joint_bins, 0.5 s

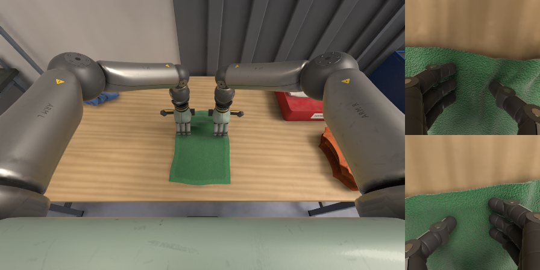R joints 87 10 -119 68 -61 8 -30, 596 -82 821, 0 1 -100, -100 0 0, 42, tips 0 -31 144, 23 29 147, 0 30 146, -23 30 147. L joints 87 10 -119 66 -62 8 -31, 599 88 821, 0 0 -100, 100 0 0, 42, tips 0 31 145, 23 -29 147, 0 -29 147, -23 -29 147. Torso joints 780. Base. Head 0 57. Camera 126 0 1493, 54 0 -84, 0 -100 0

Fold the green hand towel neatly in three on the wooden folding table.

126 127 127 125 129 129 126 85 128 128 129 128 128 128 128 127 128 128 127 128 127 126 127 124 129 129 126 85 128 127 128 128 128 128 128 128 128 128 128 128 128 128 128 128 128 128
